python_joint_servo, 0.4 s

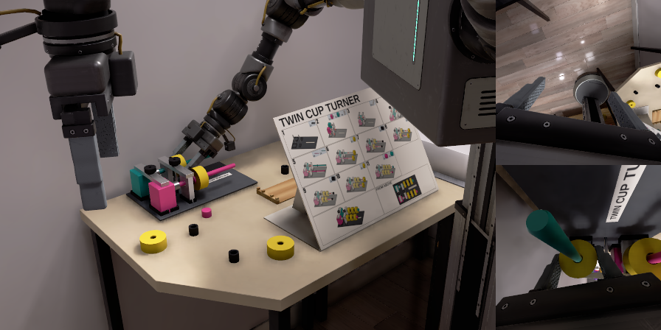R joints 56 70 -117 86 19 0 65, 512 -503 58, 72 28 -64, -51 84 -20, 57. L joints 131 32 -129 89 -76 34 140, 560 332 439, 0 0 -100, 0 -100 0, 110. Torso joints 854. Camera 466 846 668, -9 -90 -42, -99 12 -4
right.servo_j([0.981, 1.226, -2.037, 1.503, 0.335, 0.003, 1.128])
right.gripper.move(0.057)
left.servo_j([2.279, 0.551, -2.259, 1.549, -1.318, 0.594, 2.436])
left.gripper.move(0.110)
torso.move(0.854)

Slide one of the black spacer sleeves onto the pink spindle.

right.servo_j([0.980, 1.224, -2.036, 1.502, 0.337, 0.006, 1.128])
right.gripper.move(0.068)
left.servo_j([2.279, 0.550, -2.259, 1.548, -1.318, 0.594, 2.436])
